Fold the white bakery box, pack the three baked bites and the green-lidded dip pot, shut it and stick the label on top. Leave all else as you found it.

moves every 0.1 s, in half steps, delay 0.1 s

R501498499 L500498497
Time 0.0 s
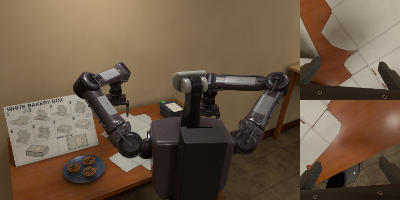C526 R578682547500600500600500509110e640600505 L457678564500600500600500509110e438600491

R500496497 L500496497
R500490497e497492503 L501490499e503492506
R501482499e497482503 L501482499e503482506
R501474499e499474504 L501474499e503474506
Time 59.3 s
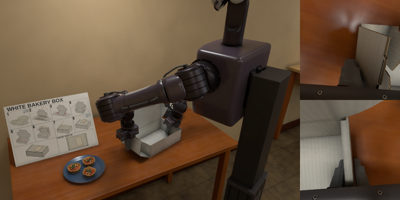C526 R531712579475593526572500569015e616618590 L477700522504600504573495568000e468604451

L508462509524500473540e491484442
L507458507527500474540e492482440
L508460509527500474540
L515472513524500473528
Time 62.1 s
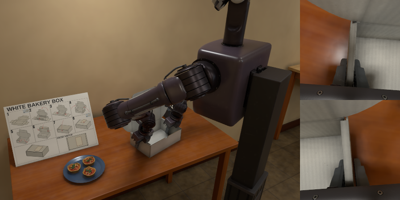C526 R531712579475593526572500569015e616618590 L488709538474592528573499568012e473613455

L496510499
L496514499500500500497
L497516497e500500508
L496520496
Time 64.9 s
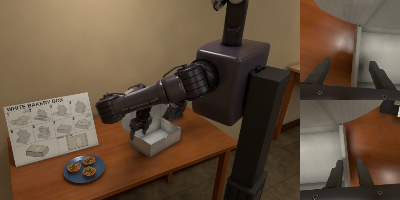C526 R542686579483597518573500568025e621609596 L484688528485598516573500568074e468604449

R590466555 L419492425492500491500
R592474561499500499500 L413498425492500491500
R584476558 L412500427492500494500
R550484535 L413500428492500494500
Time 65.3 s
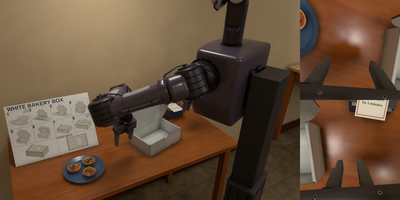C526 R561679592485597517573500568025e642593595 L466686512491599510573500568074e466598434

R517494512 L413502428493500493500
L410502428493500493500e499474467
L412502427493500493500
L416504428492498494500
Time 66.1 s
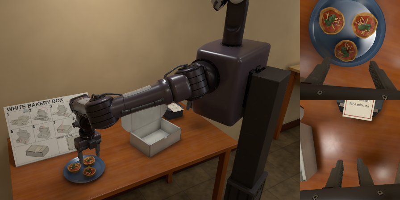C526 R563679594485597517573500568025e644591595 L434696485500600501573499569074e467595426

hold
L503500500
hold
hold
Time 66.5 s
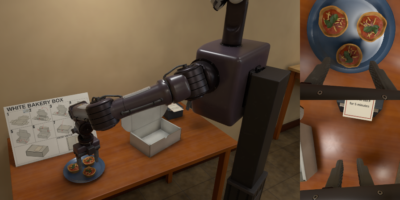C526 R563679594485597517573500568025e644591595 L433699485500600501573500569074e467596427

hold
R503500500
hold
R503500500 L503498497
hold
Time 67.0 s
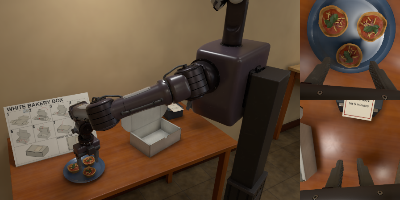C526 R563679594485597517573500568025e645591594 L433699485500600501573500569074e467596427

hold
hold
L499524499
L497548497
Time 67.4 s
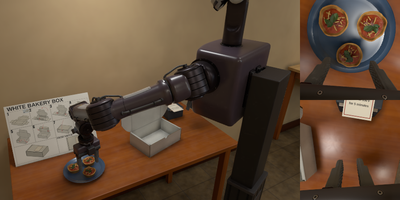C526 R563679594485597517573500568025e645591594 L433699485499600501573500569074e467597428

L500552497
L501542499
L501532499
L501520499
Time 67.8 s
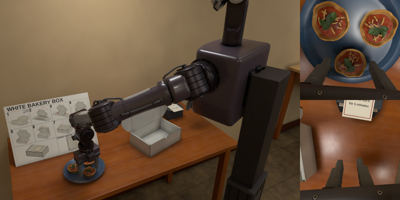C526 R563679594485597517573500568025e645591594 L433710484500600500573500569074e468602431

L503510497
hold
hold
L501498501500500500472
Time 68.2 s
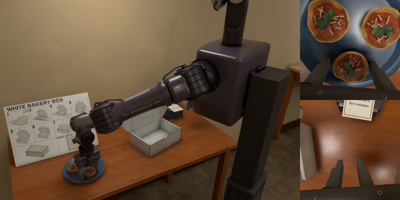C526 R563679594485597517573500568025e645591594 L433712484500600501573500569074e468603432

hold
hold
hold
hold
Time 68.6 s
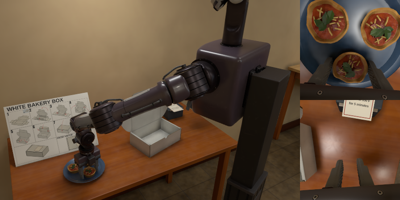C526 R563679594485597517573500568025e645591594 L433712485500600500573500569052e468603432

hold
L503498497500500500497
L501492499
L501484499
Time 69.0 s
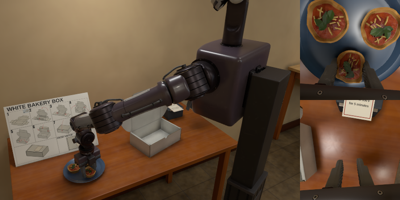C526 R563679594485597517573500568025e645591594 L433712484500600500573500569044e468602432

L501472499
L501464499
L501474499
L501490499
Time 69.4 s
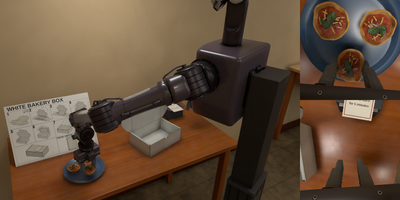C526 R563679594485597517573500568025e645591594 L433706484500600500573500569044e468600429

hold
hold
hold
L515450510e493476493
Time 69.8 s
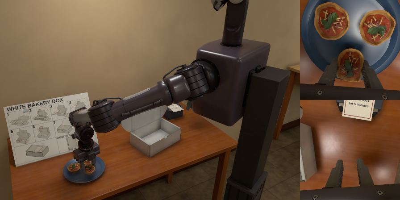C526 R563679594485597517573500568025e645591594 L433706484500600500573500569044e468600429

L532404522e492460480
L553404538500504500500e493468490
L574432553500508500500
R503500500 L590462566500514500500
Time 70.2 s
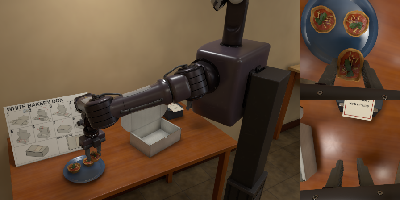C526 R563679594485597517573500568025e645591594 L443688493499600501575500566044e466593427

L595486572500520500500
L598498575499524499500e491504565
L598498575499522499500e490496576
L597498573500520500500e495494583
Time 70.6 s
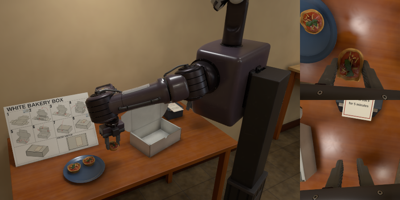C526 R563679594485597517573500568025e645591594 L464687509500600500584500554044e464594439

L599498571500522500500e499490588
L598498572500522500500e504490593
L598498572501522499500e513488602
L598498572501522499500e521488602
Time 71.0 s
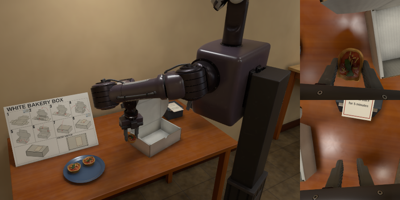C526 R563679594485597517573500568025e645591594 L486687526500600500592500539044e465592460

L595498572500520500500e531498601
L597498571500520500500e542492607
L597498571500522500500e551490604
L595498572501522499500e559498596
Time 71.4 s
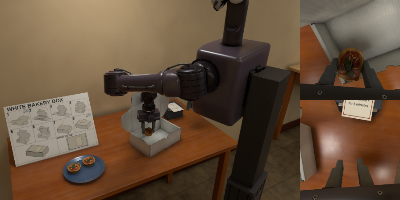C526 R563679594485597517573500568025e645591594 L507687542500600500597500523044e474590483

L597500571501520499500
L594508568501522499500
L587524563500522500500
L555562545501512501500
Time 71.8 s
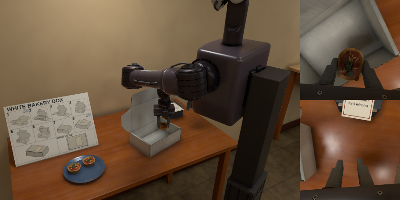C526 R563679594485597516573500568025e644591595 L527689558500600500600500507044e490593500

L521594522503504500500
L501588504
L497562497
L499540496
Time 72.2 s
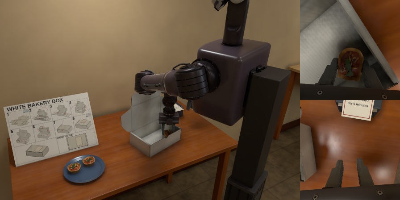C526 R563679594485597517573500568025e644591595 L530707562500600500600500505044e499603503

L499528496501500501516
L500516497500500500500
hold
hold
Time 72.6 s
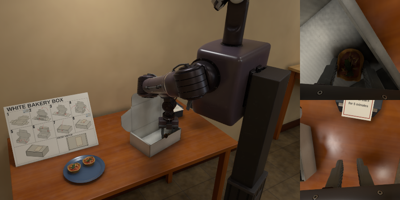C526 R563679594485597516573500568025e644591595 L530711562500600500600500505059e501605503

hold
hold
hold
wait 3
L500498494
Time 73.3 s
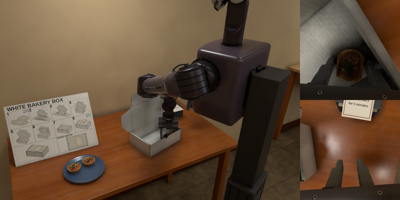C526 R563679594485597516573500568025e644591595 L530711562500600500600500506060e501605503

hold
hold
hold
L500446497
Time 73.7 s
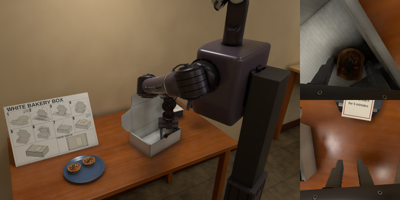C526 R563679594485597516573500568025e644591595 L530711561500600500600500506060e501605503

L497394494500500500514
L483384483e448438489
L467402463
L441438440
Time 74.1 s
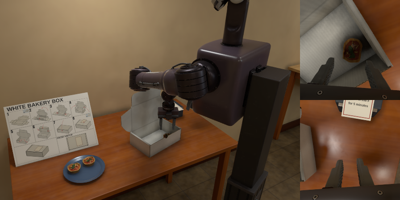C526 R563679594485597516573500568025e644591595 L526689558500600501600500506069e489594499

L421476418500500500500
L409494410
L411498408
L411500411e445482409
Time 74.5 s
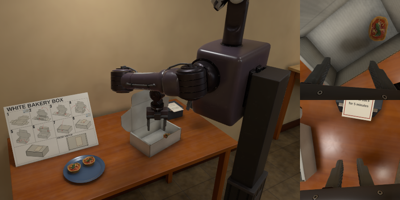C526 R563679594485597517573500568025e644591595 L508686540500600501600500506074e473591480

L411500414e455476410
L405498425500504500500
L396498436500510500500
L388500447500514500500
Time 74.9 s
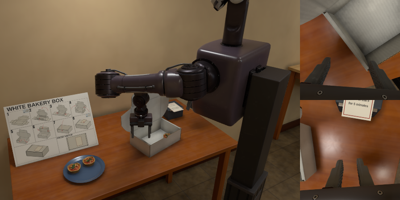C526 R563679594485597517573500568025e645591594 L486686523500600501600500502074e464586459

L385500456500518500500
L382498462499518501500e493480462
L383498463499518501500e496480470
L383500460500518500500e496486482
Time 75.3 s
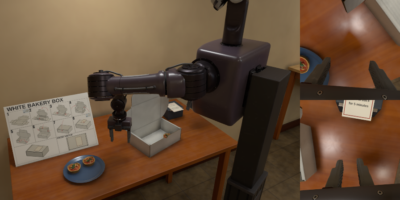C526 R563679594485597517573500568025e645590594 L461686515500600500599500489074e462582449

L382500462500520500500e499492487
L385500462501522501500e499494499
L390510465501520501500e501500513
L418546473500514500500e505524534
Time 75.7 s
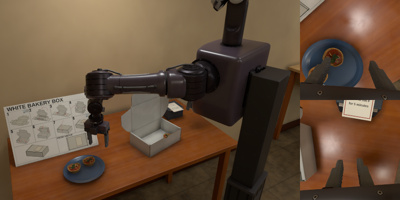C526 R563679594485597517573500568025e645591594 L435688506501600501596499474074e462580447

L452578482
L480558491
L497518497500500503500
hold
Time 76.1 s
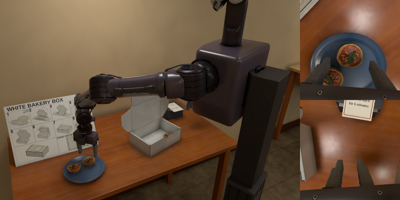C526 R563679594485597516573500568025e645591594 L428699504501600500596499471074e463587453

hold
hold
hold
L503502500
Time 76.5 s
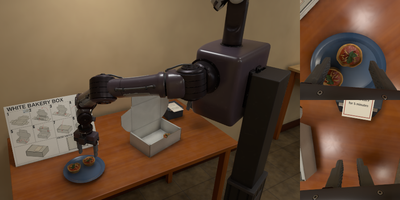C526 R563679594485597517573500568025e645591594 L428699504500600500596500471074e463587453

L504502501
hold
hold
hold
L499524493
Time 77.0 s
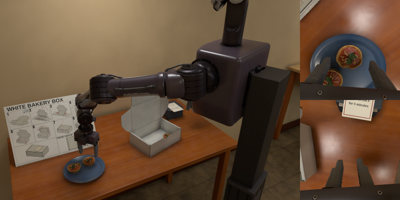C526 R563679594485597517573500568025e645591594 L429699505500600500596500471074e463587453

L497548491
L500550494
L500540497
L501530499
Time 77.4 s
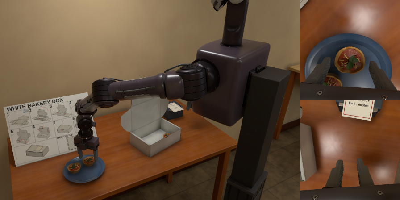C526 R563679594485597517573500568025e645591594 L428708504501600500596500471074e465594457

L503522497
L501510499
hold
hold
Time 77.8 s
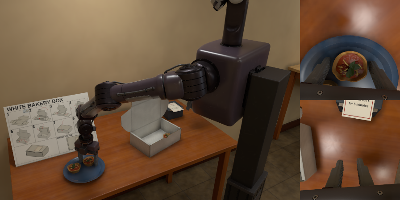C526 R563679594485597517573500568025e645591594 L428712504500600500596500471074e466596458

L501498499500500500472
hold
hold
L501500496
hold
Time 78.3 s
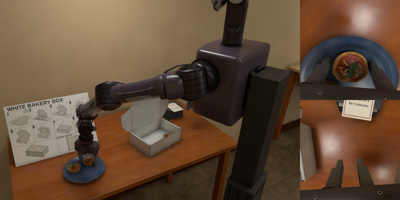C526 R563679594485597517573500568025e645591594 L428712504501600500596500471058e466596458

hold
L501498499500500500497
L501490499
L501482499
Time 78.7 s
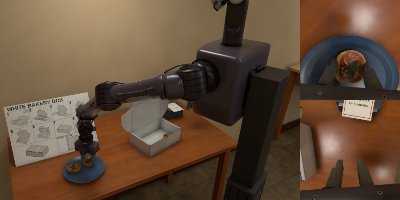C526 R563679594485597517573500568025e645591594 L428712504501600500596499471044e466596458

L501470499
L503464497
L503474497
hold
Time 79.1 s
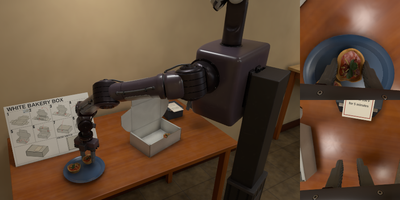C526 R563679594485597517573500568025e645591594 L428706504500600500596500471043e464592455

hold
hold
L501498499
hold
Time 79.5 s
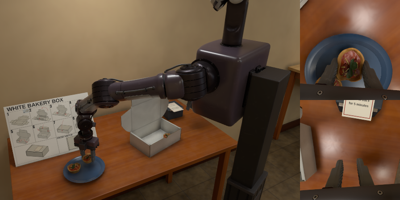C526 R563679594485597517573500568025e645591594 L428706504501600500596499471043e465592455

L501494499
L513460502
L530418505e488444467
L555408508
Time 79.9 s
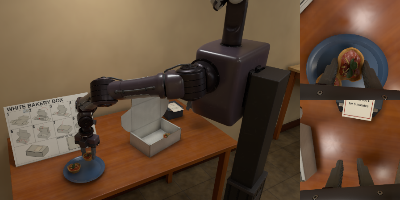C526 R563679594485597517573500568025e645591594 L431697505500600501596500471043e463586451

L580424511500498500500
L600454517
L610482521500496500500
L616498521
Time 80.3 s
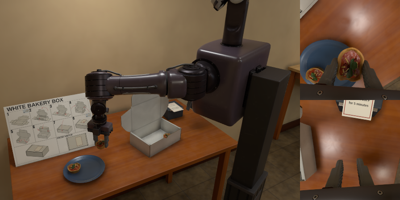C526 R563679594485597517573500568025e645591594 L451687509500600501596501473043e462580444

L614500523499496499500e501506521
L614498523e502506537
L614498526500498500500e504512541
L610500538501496499500e508518557
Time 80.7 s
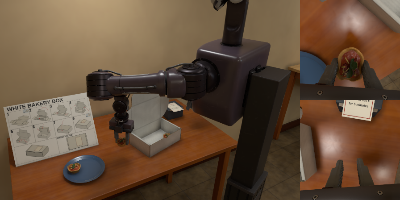C526 R563679594485597517573500568025e645591594 L476687514500600500597501475043e462582450

L603500551e514518578
L594498565500498500500
L587498575500498500500
L585498579500498500500
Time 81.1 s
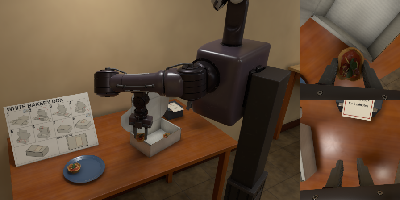C526 R563679594485597517573500568025e645591594 L497687529500600500597500477043e467586469

L584500578500496500500
L582508573e554518590
L577522570501498499500e561518586
L552556550501498499500
